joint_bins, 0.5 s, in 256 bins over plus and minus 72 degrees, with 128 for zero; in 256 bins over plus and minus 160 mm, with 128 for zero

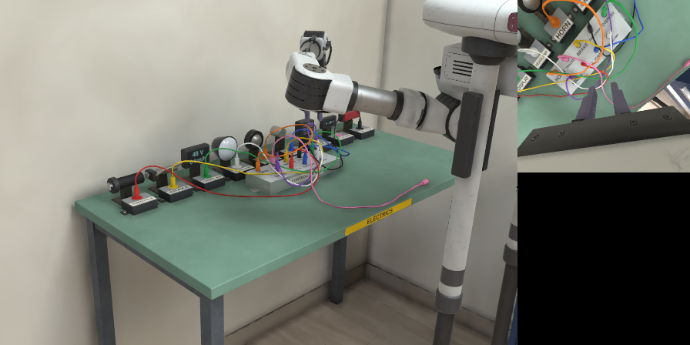R joints -61 101 81 113 -105 -83 -22, 702 -16 218, 10 -16 -98, -53 -84 8, 26. Torso joints 667. Base. Camera -478 1283 732, 68 -63 -37, -67 -74 1

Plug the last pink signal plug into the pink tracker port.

123 108 131 145 124 159 68 61 128 128 128 128
